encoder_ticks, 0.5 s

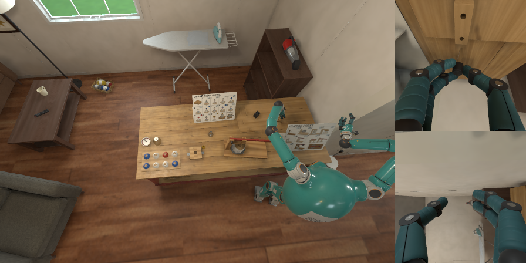R joints 141 49 -108 127 35 -96 -59, 532 -82 1269, 99 -15 1, 0 -2 -100, 43, tips 0 -31 146, 12 29 147, -12 29 147. L joints 91 66 -82 62 -49 65 26, 624 275 982, 19 -53 -83, 94 35 0, 6, tips 0 11 145, 12 -15 147, -12 -9 146. Torso joints 471. Base. Camera -381 872 2351, 41 10 -91, 26 -96 1
3657,2610,822,3493,2444,956,1373,43,0,-31,146,12,29,147,-12,29,147,3085,2795,1111,2750,1491,2787,2349,6,0,11,145,12,-15,147,-12,-9,146,471,0,0,2048

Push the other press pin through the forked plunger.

3657,2610,823,3493,2444,956,1373,43,0,-31,146,12,29,147,-12,29,147,3083,2825,1118,2764,1460,2724,2337,0,0,-2,139,12,1,140,-12,-1,143,471,0,0,2048
